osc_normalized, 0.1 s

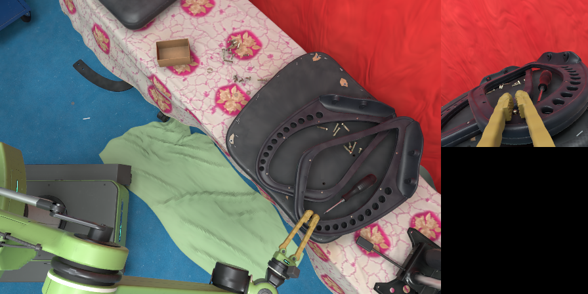R 1005 -21 107, 58 82 1, 81 -57 -12, 4. Camera 769 -83 1103, -3 27 -96, 100 0 -3

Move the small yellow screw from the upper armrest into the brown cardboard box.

[0.000, 0.000, 0.000, 0.000, 0.000, 0.000, 1.00]
